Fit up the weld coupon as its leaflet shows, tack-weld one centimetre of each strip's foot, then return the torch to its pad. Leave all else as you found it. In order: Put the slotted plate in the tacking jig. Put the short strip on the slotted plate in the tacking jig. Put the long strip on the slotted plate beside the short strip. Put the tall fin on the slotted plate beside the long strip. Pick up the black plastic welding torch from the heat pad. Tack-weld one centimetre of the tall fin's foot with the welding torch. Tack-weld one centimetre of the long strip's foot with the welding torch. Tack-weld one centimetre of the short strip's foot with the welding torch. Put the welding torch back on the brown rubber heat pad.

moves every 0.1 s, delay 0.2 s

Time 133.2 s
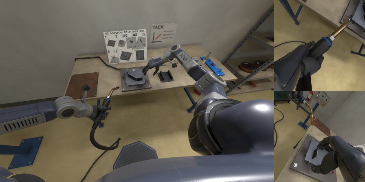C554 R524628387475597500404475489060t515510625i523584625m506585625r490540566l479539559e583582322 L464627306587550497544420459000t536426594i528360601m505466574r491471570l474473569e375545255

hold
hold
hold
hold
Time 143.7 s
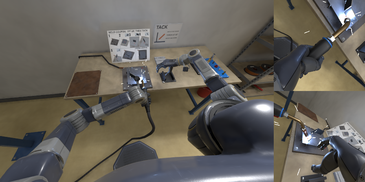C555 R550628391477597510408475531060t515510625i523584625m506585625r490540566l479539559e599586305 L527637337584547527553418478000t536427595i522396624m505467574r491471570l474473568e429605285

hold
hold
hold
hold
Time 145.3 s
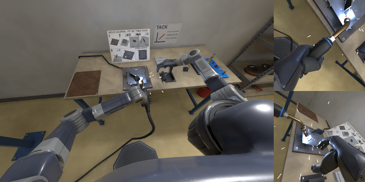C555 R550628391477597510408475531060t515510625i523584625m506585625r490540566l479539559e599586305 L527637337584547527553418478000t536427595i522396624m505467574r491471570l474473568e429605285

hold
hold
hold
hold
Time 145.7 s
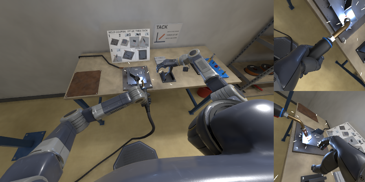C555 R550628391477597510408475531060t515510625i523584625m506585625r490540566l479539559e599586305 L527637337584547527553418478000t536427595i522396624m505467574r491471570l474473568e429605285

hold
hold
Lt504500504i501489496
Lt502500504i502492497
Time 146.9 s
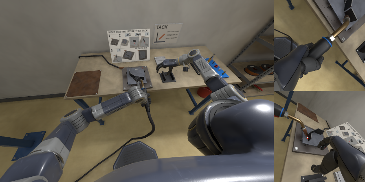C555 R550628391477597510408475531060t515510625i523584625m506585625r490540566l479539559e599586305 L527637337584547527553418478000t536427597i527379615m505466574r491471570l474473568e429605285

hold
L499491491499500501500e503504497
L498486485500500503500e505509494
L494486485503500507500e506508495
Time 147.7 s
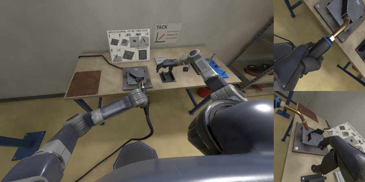C555 R550628391477597510408475531060t515510625i523584625m506585625r490540566l479539559e599586305 L523632331579553529560426470000t534426595i526372610m505466574r491471570l474473568e431609282

L482493490509502516500e502506496
L479495492509501515500e497502498
L477496494509501515500e492497502
L476496496509502516500e490495503
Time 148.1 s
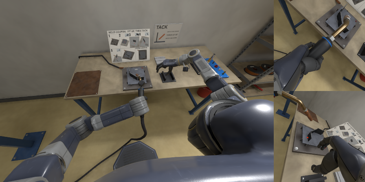C555 R550628391477597510408475531060t515510625i523584625m506585625r490540566l479539559e599586305 L516630328568564536573447458000t534426595i526372610m505466574r491471570l474473568e433612280

L475496497509502516500e489494504
L473495499509502516500e486493504
L471495501509501516500e483493503
L471495501509501515500e482492502
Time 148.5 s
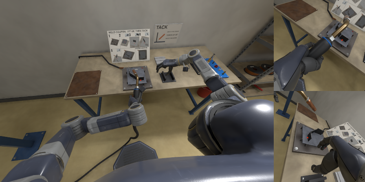C555 R550628391477597510408475531060t515510625i523584625m506585625r490540566l479539559e599586305 L505630327554571545581472448000t534426595i526372610m505466574r491471570l474473568e429610280

L470495502509502515500e480490502
L468493504509502516500e477487503
L467492505509502515500e476485502
L466492506509502515500e475484500
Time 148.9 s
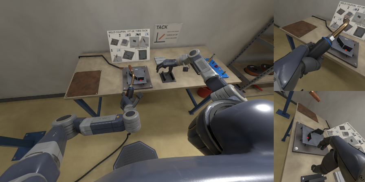C555 R550628391477597510408475531060t515510625i523584625m506585625r490540566l479539559e599586305 L492629329539574555582499443000t534426595i526372610m505466574r491471570l474473568e421607280

L465491507509502515500e474481500
L465490508509501515500e474480500
L464490509509501515500e475477499
L464489511509502515500e473481492
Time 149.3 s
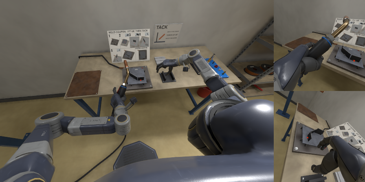C555 R550628391477597510408475531060t515510625i523584625m506585625r490540566l479539559e599586305 L476626333525571566577526442000t534426595i526372610m505466574r491471570l474473568e409600280

L463488513509502515500e473485486
L464489512508502515500e475482488
L468489510508502513500e479478493
L476491507506501510500e486482496
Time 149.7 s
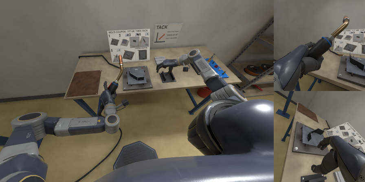C555 R551628391477597510408475531060t515510625i523584625m506585625r490540566l479539559e599586305 L460622340513564576567551446000t534426595i526372610m505466574r491471570l474473568e398592276

L484493505503501507500e492487498
L492495501501500504500e495493499
L497497498500500502500e499497500
Le500498501
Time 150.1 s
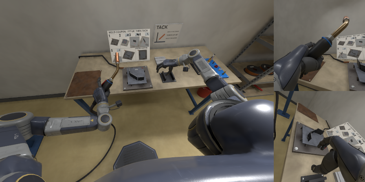C555 R551628391477597510408475531060t515510625i523584625m506585625r490540566l479539559e599586305 L451619344507558581558564449000t534426595i526372610m505466574r491471570l474473568e391585273

hold
L500497498
B502501501
B508505504
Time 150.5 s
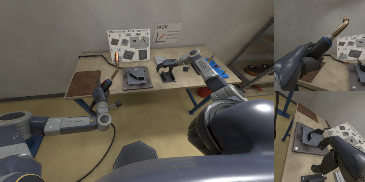C555 R551628391477597510408476531060t515510625i523584625m506585625r490540566l479539559e599586305 L450619344507558581558564450000t534426595i526372610m505466574r491471570l474473568e391584273

B518511508
B528517513
R495500502500500499500 B537523518
B543527522
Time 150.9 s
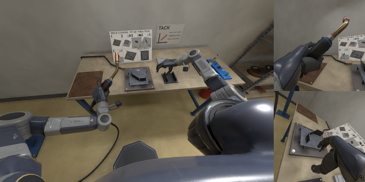C554 R550627392477597510408475531060t515510625i523584625m506585625r490540566l479539559e599586305 L450619345506558582558565450000t534426595i526372610m505466574r491471570l474473568e390584274

R498499499 B548530524
B549531524
B549530524
B546529523
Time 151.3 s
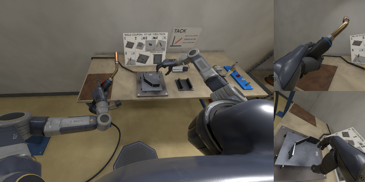C555 R550628391478597510408476531060t515510625i523584625m506585625r490540566l479539559e602586302 L450619344506558581558564450000t534426595i526372610m505466574r491471570l474474568e393584272

B541526520
B533521516
B525515512
B515509508
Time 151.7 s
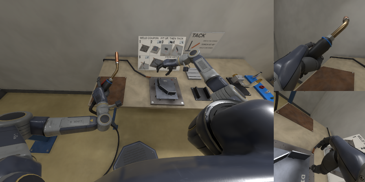C555 R551628390478597510408476531060t515510625i523584625m506585625r490540566l479539559e603586302 L451619343507558581558564450000t534426595i526372610m505466574r491471570l474474568e394584272

hold
hold
hold
hold
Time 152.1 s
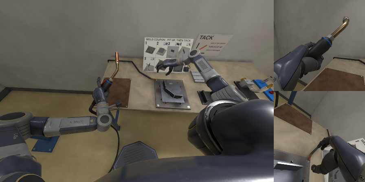C555 R551628390478597510408476531060t515510625i523584625m506585625r490540566l479539559e601586304 L451619343507558581558564450000t534426595i526372610m505466574r491471570l474474568e392584273

hold
hold
hold
hold
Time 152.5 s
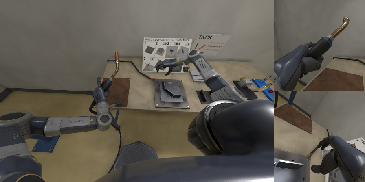C555 R551628391478597510408476531060t515510625i523584625m506585625r490540566l479539559e599586305 L451619344507558581558564450000t534426595i526372610m505466574r491471570l474474568e391584274

hold
hold
hold
R490497495501502498500t500501500i500497500m500498500 L498501500
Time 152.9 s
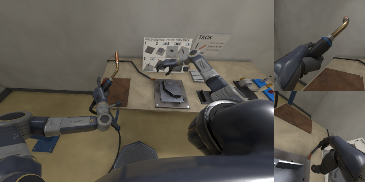C555 R551628391478597510408476531060t515510625i523584625m506585625r490540566l479539559e599586305 L451619344507558581558564450000t534426595i526372610m505466574r491471570l474474568e391584274

R481495490502505496500t500510500i500489500m500489500 L498504501498501500500
R472492484503508493500t500511500i500488500m500488500 L498506502498502500500
R464490481504510492500t500511500i500489500m500488500e511491492 L497507502498502501500e497505492
R458489479504511491500t500503500i500495500m500495500 L496510504498503500500e496511486
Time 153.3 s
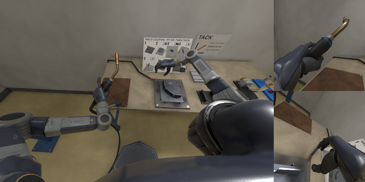C555 R545627388483598513409479536049t515514625i523578625m506578625r490540566l479539559e601586302 L450621345508558581558563449000t534426595i526372610m505466574r491471570l474474568e391584273

R455489477504512490500t500503500m500497500 L496512506498503500500e496512485
R453489477505512490500t500502499i500499500 L496514507498504500500e498512486
R453489477505512491500t501508498i500496499m500496499r500500499l500501499e487481525 L496516508498504500500e498512486
R454489477504512491500t500503499i500499500m500499500r500500501l500500501 L495517508498504500500e499512486
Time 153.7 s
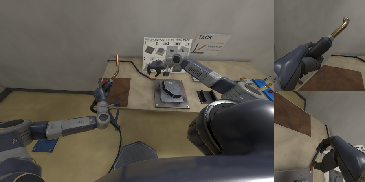C555 R528622380501598520414490550034t515521625i523570625m506570625r490540566l479539559e605578302 L449627348512559580556562445000t534426595i526372610m505466574r491471570l474474568e389589268

R455489478504512491500t500506499i500497499m500497499r500500499l500500499 L495517507498504500500e500511487
R455489479505513490500t499497501i500502501m500502501r500500501l500500501 L496516506498504500500e502512487
R455489479505513490500 L497515505498504500500e503513488
R455489479505513491500 L497513503e504511491
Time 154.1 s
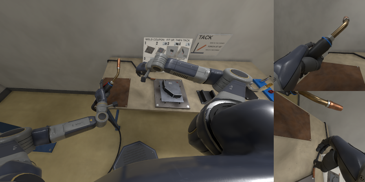C555 R508618371519595525423498564025t515527623i523568625m506568624r490540566l478539559e596571315 L448636352517560578553561441000t534426595i526372610m505466574r491471570l474474568e389595262

R455489479505512491500 L498511502499502500500e504509494
R455491479505512490500l501500500 L499509501e504508495
R454493480504511490500 L499509500499501500500e505508495
R453498484503509492500 L500508500e505508495
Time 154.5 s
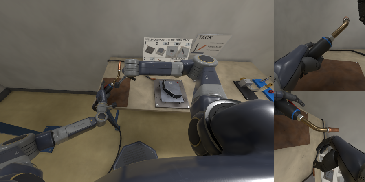C555 R489613362537589527437503577031t515524624i523570626m506570625r490540566l478539560e570566332 L447642355520561577551560439000t534426595i526372610m505466574r491471570l474474568e391600257

R453503488503507494500 L500509499e505508496
R457508493502504497500 L501509499500501500500
R463511497501501499500 L502507499
R474511500 L502506499
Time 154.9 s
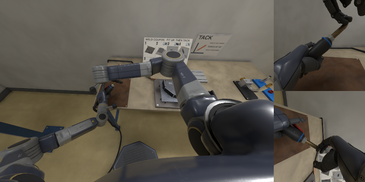C555 R469613357550583525448505585031t515523624i523568625m506570625r490540566l479539559e538564335 L447647355521562576551559438000t534426595i526372610m505466574r491471570l474474568e393604255

R484507500 L502504499
R493503500 L502501498
L501499498
hold
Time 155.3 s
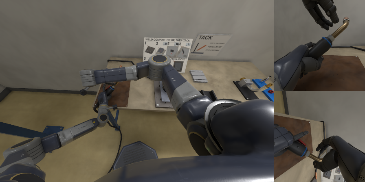C555 R458618357551582525448506586031t515523624i523570626m506570625r490540566l479539559e524566332 L447650355521562576551560438000t534426595i526372610m505466574r491471570l474474568e395605255

hold
L501498499501500499500
hold
R502499499
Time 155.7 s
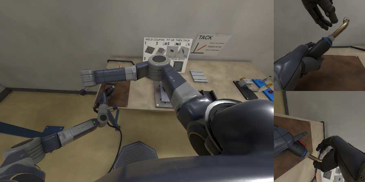C555 R458618357550583525448505585031t515523624i523570626m506570625r490540566l479539559e524566332 L447651355521561576551560438000t534426595i526372610m505466574r491471570l474474568e395605254

R503499500
hold
hold
hold
